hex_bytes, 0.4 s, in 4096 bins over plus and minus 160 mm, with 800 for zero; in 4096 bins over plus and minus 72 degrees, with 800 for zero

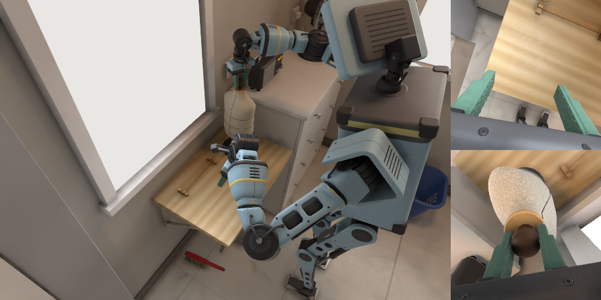R 66 740 1117, 0 100 0, -88 -1 -47, 30. L 0 861 692, -31 94 14, 43 0 90, 78. Base. Camera 1865, 0 72 69, 100 0 0

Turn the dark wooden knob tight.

80080180080C7FDCFADA08008008008008008004BA800800800
